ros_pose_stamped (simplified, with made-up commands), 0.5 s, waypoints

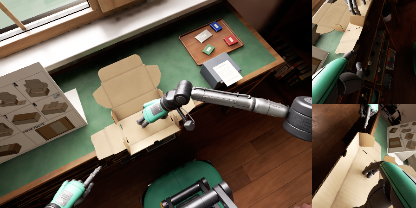R 445 -9 797, 12 0 -99, 9 100 1, 80, tips 15 -1 124, 24 94 125, 6 93 125, -10 40 65, -21 40 58. L 316 340 781, -6 5 -100, -66 75 7, 0, tips 32 -83 88, 27 -144 97, 6 -40 64, -10 -38 59, -21 -38 54. Base. Camera 256 43 1476, 34 -12 -93, -45 -89 -5
right_pose: {position: {x: 0.4455, y: -0.0094, z: 0.7967}, orientation: {x: 0.045, y: 0.997, z: 0.004, w: 0.059}}
right_gripper: {position: 0.0799}
right_thumb: {thumb_x: 0.0153, thumb_y: -0.0013, thumb_z: 0.1238}
right_index: {index_x: 0.0237, index_y: 0.0942, index_z: 0.1248}
right_middle: {middle_x: 0.0062, middle_y: 0.0930, middle_z: 0.1251}
right_ring: {ring_x: -0.0096, ring_y: 0.0400, ring_z: 0.0649}
right_little: {little_x: -0.0213, little_y: 0.0397, little_z: 0.0582}
left_pose: {position: {x: 0.3163, y: 0.3397, z: 0.7809}, orientation: {x: 0.356, y: -0.934, z: -0.032, w: 0.019}}
left_gripper: {position: 0.0000}
left_thumb: {thumb_x: 0.0316, thumb_y: -0.0832, thumb_z: 0.0877}
left_index: {index_x: 0.0268, index_y: -0.1435, index_z: 0.0967}
left_middle: {middle_x: 0.0057, middle_y: -0.0403, middle_z: 0.0639}
left_ring: {ring_x: -0.0096, ring_y: -0.0380, ring_z: 0.0593}
left_little: {little_x: -0.0212, little_y: -0.0381, little_z: 0.0545}
base: {forward: 0.0000, left: 0.0000, turn_left: 0.000}

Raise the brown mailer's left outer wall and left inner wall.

right_pose: {position: {x: 0.4451, y: -0.0124, z: 0.7865}, orientation: {x: 0.044, y: 0.997, z: 0.004, w: 0.057}}
right_gripper: {position: 0.0759}
right_thumb: {thumb_x: 0.0153, thumb_y: 0.0014, thumb_z: 0.1243}
right_index: {index_x: 0.0238, index_y: 0.0920, index_z: 0.1255}
right_middle: {middle_x: 0.0062, middle_y: 0.0932, middle_z: 0.1251}
right_ring: {ring_x: -0.0098, ring_y: 0.0405, ring_z: 0.0645}
right_little: {little_x: -0.0210, little_y: 0.0392, little_z: 0.0574}
left_pose: {position: {x: 0.3505, y: 0.3215, z: 0.7460}, orientation: {x: 0.335, y: -0.942, z: 0.008, w: 0.001}}
left_thumb: {thumb_x: 0.0316, thumb_y: -0.0830, thumb_z: 0.0878}
left_index: {index_x: 0.0267, index_y: -0.1437, index_z: 0.0961}
left_middle: {middle_x: 0.0058, middle_y: -0.0403, middle_z: 0.0638}
left_ring: {ring_x: -0.0097, ring_y: -0.0386, ring_z: 0.0596}
left_little: {little_x: -0.0210, little_y: -0.0381, little_z: 0.0546}
base: {forward: -0.0001, left: 0.0000, turn_left: 0.000}
